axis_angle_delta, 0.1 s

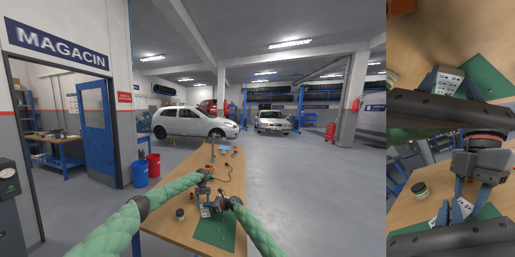R 892 308 918, 2 93 -36, 100 -3 -2, 7. L 928 334 880, -35 -22 -91, 52 -85 0, 56. Camera 152 44 1560, 89 43 -15, 43 -90 0

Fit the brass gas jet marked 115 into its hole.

right position: 0.1 0.9 -1.0; rotation: 0.24 -0.54 0.81 2.0; gripper: 0.8
left position: 0.0 0.0 0.0; rotation: -0.69 0.58 -0.44 0.1; gripper: 4.6
